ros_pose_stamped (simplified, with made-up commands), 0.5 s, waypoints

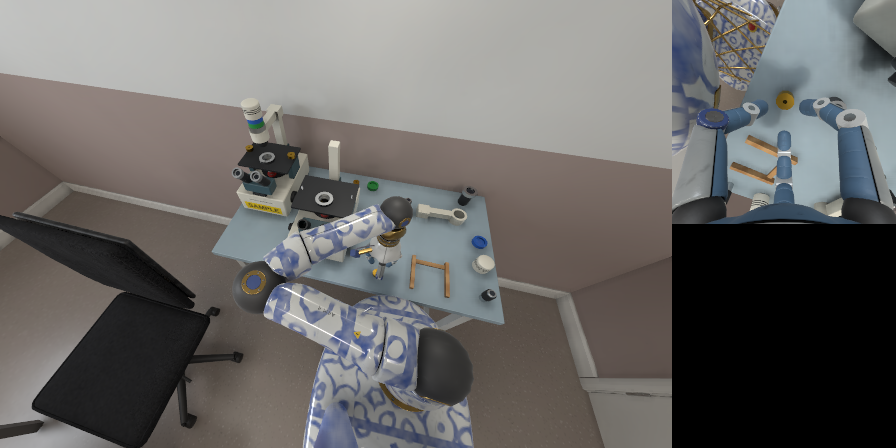R 318 83 61, -8 -2 -100, 100 -6 -8, 42, tips 0 -29 147, 25 14 147, -25 15 147. Base. Camera 10 165 717, 55 11 -83, 19 -98 0
pose: {position: {x: 0.3178, y: 0.0834, z: 0.0611}, orientation: {x: -0.726, y: -0.687, z: 0.037, w: 0.020}}
gripper: {position: 0.0420}
thumb: {thumb_x: 0.0000, thumb_y: -0.0291, thumb_z: 0.1465}
index: {index_x: 0.0252, index_y: 0.0142, index_z: 0.1467}
middle: {middle_x: -0.0249, middle_y: 0.0148, middle_z: 0.1467}
base: {forward: 0.0000, left: 0.0000, turn_left: 0.000}

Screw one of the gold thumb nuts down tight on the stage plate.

pose: {position: {x: 0.3153, y: 0.0852, z: 0.0311}, orientation: {x: -0.726, y: -0.686, z: 0.036, w: 0.019}}
gripper: {position: 0.0422}
thumb: {thumb_x: 0.0000, thumb_y: -0.0282, thumb_z: 0.1466}
index: {index_x: 0.0242, index_y: 0.0137, index_z: 0.1467}
middle: {middle_x: -0.0241, middle_y: 0.0144, middle_z: 0.1468}
base: {forward: 0.0001, left: 0.0000, turn_left: 0.000}
